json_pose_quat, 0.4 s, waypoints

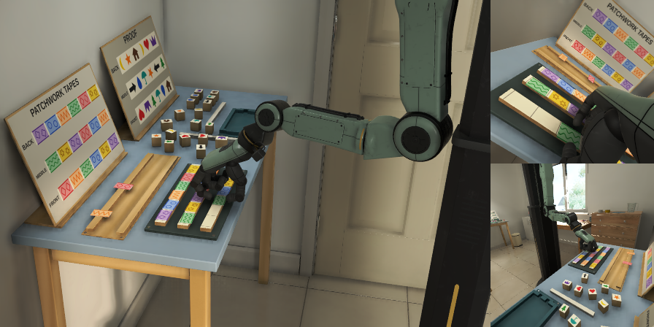R 464 26 814, 0 0 -100, 98 22 0, 19, tips 22 29 128, 23 83 130, 8 52 89, -13 48 79. Base. Camera -183 1212 1565, 40 -81 -43, -89 -45 3
{"arm": {"position": [0.464, 0.026, 0.814], "rotation": [0.001, -0.624, -0.782, 0.002], "gripper": 0.019, "thumb": [0.022, 0.029, 0.128], "index": [0.023, 0.083, 0.130], "middle": [0.008, 0.052, 0.089], "ring": [-0.013, 0.048, 0.079]}, "base": [0.000, 0.000, 0.000]}

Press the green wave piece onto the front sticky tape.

{"arm": {"position": [0.463, 0.027, 0.821], "ring": [-0.013, 0.048, 0.080]}}
